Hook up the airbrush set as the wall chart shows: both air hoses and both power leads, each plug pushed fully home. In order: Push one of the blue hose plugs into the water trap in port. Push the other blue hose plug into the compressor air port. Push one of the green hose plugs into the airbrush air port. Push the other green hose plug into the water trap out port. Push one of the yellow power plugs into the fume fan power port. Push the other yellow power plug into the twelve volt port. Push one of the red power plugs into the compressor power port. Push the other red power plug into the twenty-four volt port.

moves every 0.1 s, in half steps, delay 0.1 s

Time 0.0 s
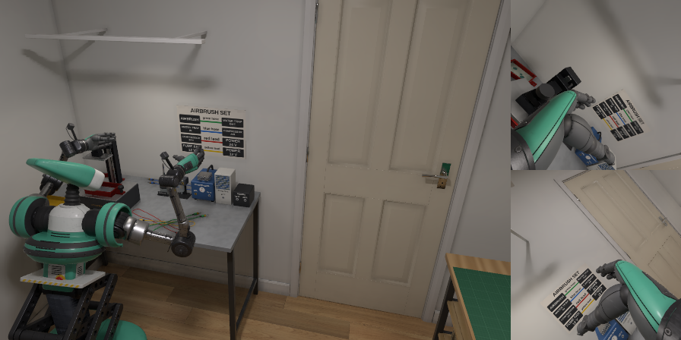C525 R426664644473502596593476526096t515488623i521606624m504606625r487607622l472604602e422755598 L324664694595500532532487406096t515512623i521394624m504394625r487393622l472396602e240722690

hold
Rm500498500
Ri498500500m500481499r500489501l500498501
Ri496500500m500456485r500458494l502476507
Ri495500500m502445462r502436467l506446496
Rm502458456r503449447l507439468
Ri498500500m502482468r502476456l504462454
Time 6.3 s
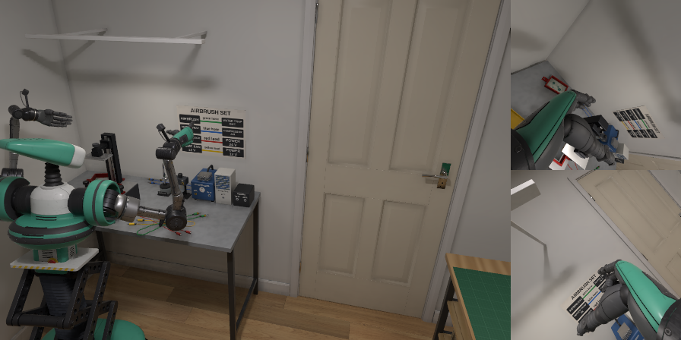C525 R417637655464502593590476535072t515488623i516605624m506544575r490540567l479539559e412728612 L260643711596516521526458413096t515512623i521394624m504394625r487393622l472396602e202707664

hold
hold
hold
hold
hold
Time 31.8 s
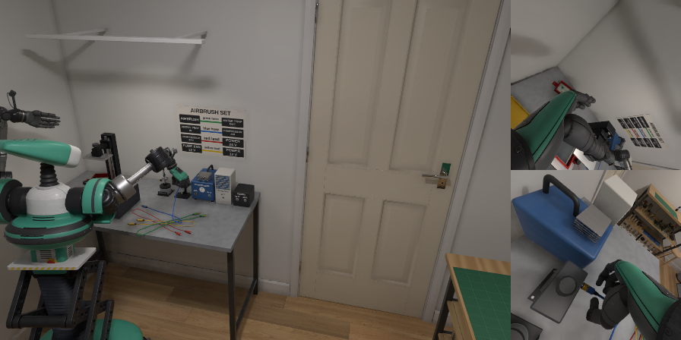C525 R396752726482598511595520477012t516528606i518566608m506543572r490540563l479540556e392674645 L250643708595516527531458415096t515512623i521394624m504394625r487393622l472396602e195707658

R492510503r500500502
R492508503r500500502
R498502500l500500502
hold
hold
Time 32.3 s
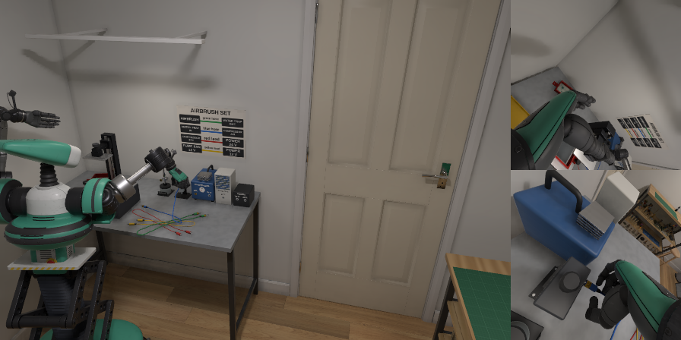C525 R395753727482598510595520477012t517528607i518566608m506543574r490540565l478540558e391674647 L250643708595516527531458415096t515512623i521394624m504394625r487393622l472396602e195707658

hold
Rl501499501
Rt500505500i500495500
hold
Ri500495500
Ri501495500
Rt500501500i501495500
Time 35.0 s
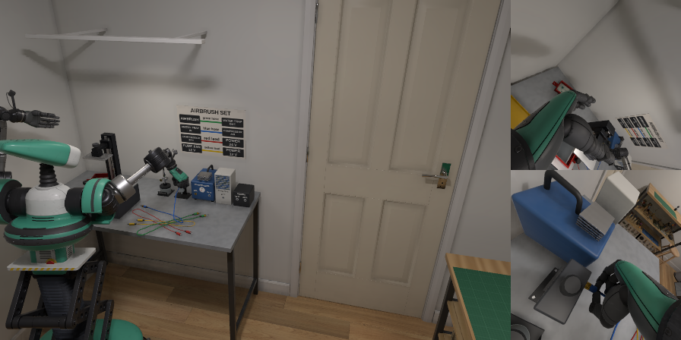C525 R396753728482598510595520476000t516538605i519555608m506544563r490541557l479541551e390675648 L250642707595515527531458415096t515512623i521394624m504394625r487393622l472396602e196707658

R502498522r500502499
hold
hold
hold
R501498514
R499498506
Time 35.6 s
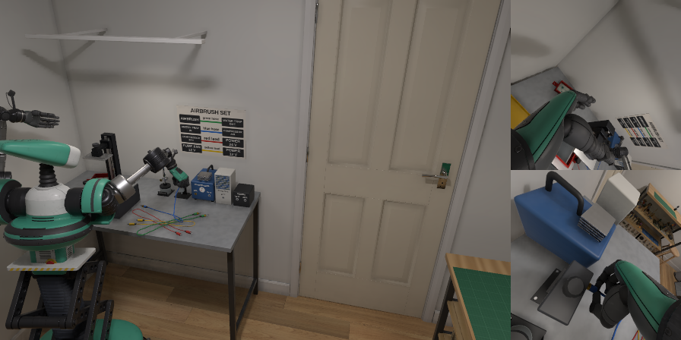C525 R396753728482598510595520476000t516538605i519555608m506545563r490543556l478542551e389676649 L250642707595515527531458415096t515512623i521394624m504394625r487393622l472396602e196707658

R498498498
R497498494
R497498494
hold
hold
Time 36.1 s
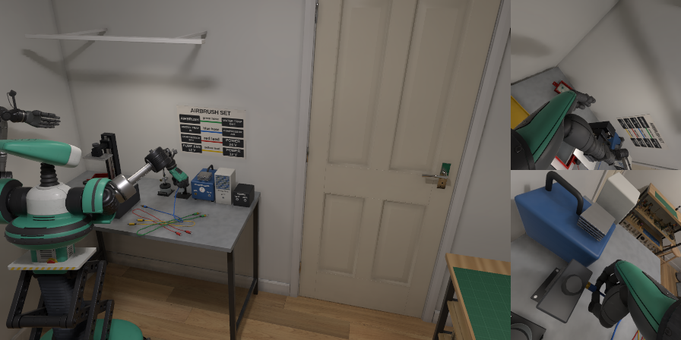C525 R395753728482598510595520476000t518538605i519554608m506545563r490543556l478542551e391675647 L250643708595516527531458415096t515512623i521394624m504394625r487393622l472396602e195707658

hold
R498500498t501512493i503487491m500500501r500499501l500500501
R500500498t500504498i501497496m500500502r500498503l501498502
R500498498t499494501i499508499m500500506r500497508l501498505
R500494496t499491501i498513500m500499506r500499505l501498507
R498478484502496500500t499489502i498513501m500499505r500499503l500499506
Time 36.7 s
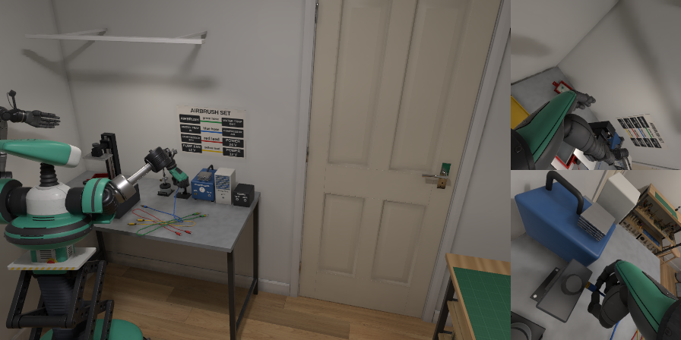C525 R395753728482598510595520477001t518535605i518558607m506545567r490540561l479539554e390675647 L250643708595516527531458415096t515512623i521394624m504394625r487393622l472396602e195707658

R495464468504492502500i499507501m500500503r500500502
R484458443506486501500t500497500i500501500m500500505
R470464422508478501500r500500502l500500501
R455478410512472503500r500500502
R445494405513468505500r500500502
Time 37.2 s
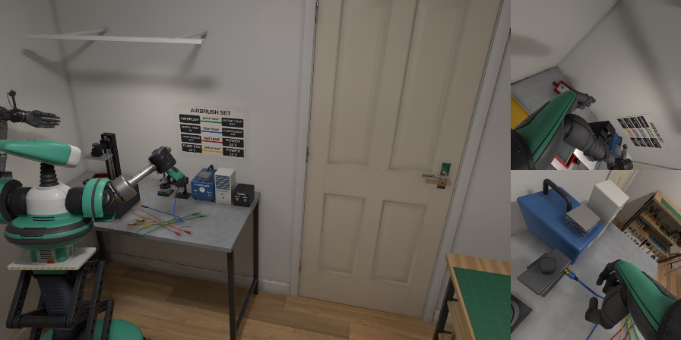C525 R391745715480597513597522490014t517527606i517567608m506544574r490540564l478539559e399670634 L250642708595516527531458415096t515512623i521394624m504394625r487393622l472396602e195707658

R441508405515466505500e563552406
R439514411515464505500
R440514423515464505500
R446514437514464503500
R449514453514462503500
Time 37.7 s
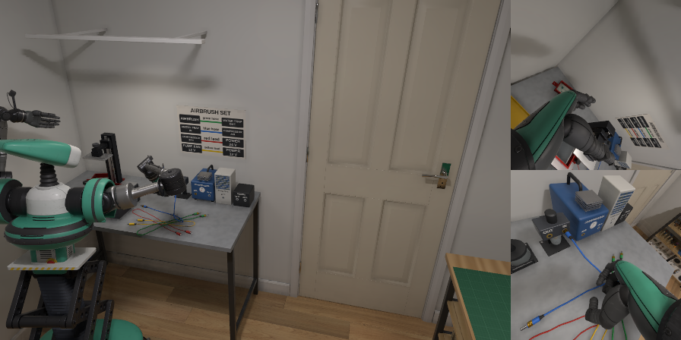C525 R376746692471594519594524523014t517527606i517567608m506544574r490540566l478539559e415684610 L250642708595516527531458415096t515512623i521394624m504394625r487393622l472396602e195707658

R451514467515462505500
R458514480517464504500
R463514492516466502500
R467514507516466502500
R468512521517464504500
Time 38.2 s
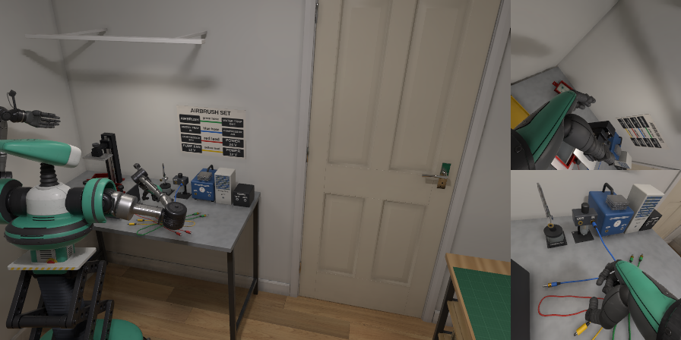C525 R364750687462590521580521556014t517527606i517567608m506544574r490540566l478539559e415719598 L250642708595516527531458415096t515512623i521394624m504394625r487393622l472396602e195707658

R471514535515464505500
R474516547515464505500e505486508
R476518561517464504500
R476524569517464504500e509458535
R478542568517468504500e493512535
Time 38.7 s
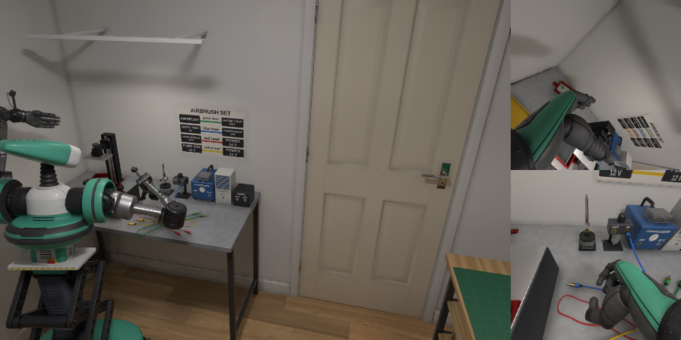C525 R357755698453586518557514581014t517527606i517567608m506544574r490540566l478539559e415719598 L250642708595516527531458415096t515512623i521394624m504394625r487393622l472396602e195707658

R478560560515472505500e477568528
R478564540510480503500e474572519
R484554520506490501500e483546508
R493530507
hold
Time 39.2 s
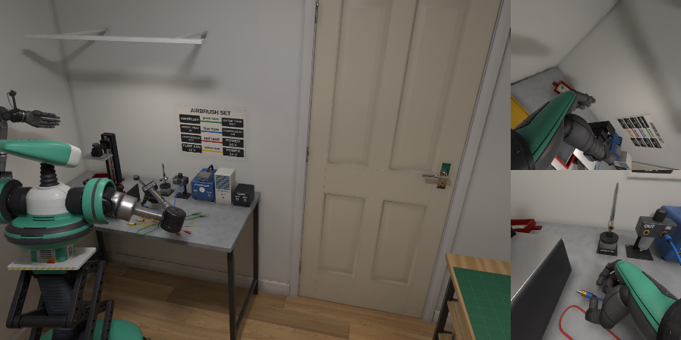C525 R351768709448584516540507591014t517527606i517567608m506544574r490540566l478539559e412728605 L251643708595516527531458415096t515512623i521394624m504394625r487393622l472396602e195707658

hold
R502500500
hold
hold
R502500500
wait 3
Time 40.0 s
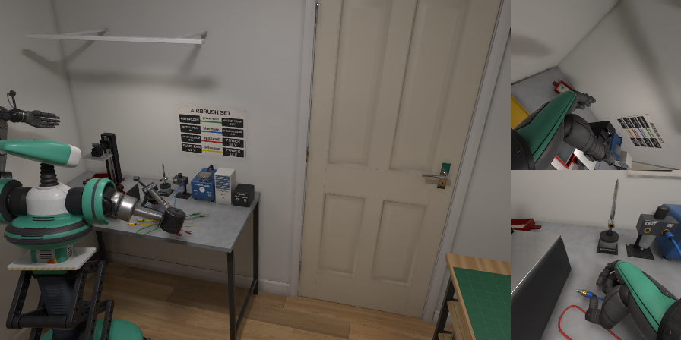C525 R352769709448584517540507591014t517527606i517567608m506544574r490540566l478539559e411729605 L250642708595516527531458415096t515512623i521394624m504394625r487393622l472396602e195707658

R498502500
R496504502
R494506503
R494506503
R492506503
R492506503
